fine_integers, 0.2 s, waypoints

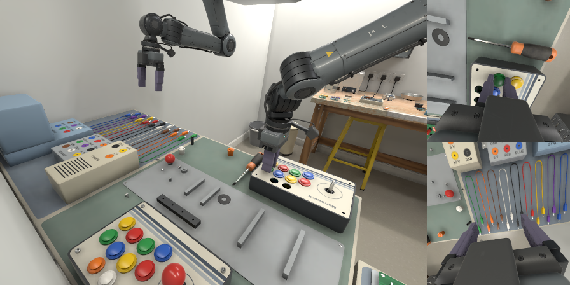R 275 -289 222, 17 0 -99, 0 -100 0, 94. L 252 226 65, 0 0 -100, -100 0 0, 23. Base. Camera 750 375 400, -71 -51 -48, -60 80 4
27503,-28946,22203,-31294,-33,-2650,9400,25236,22634,6518,22161,-22222,-12,2345,0,0,0

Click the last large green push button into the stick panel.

27503,-28969,22266,-31298,-36,-2655,9400,25251,22545,6518,22171,-22215,-13,3844,2,2,2
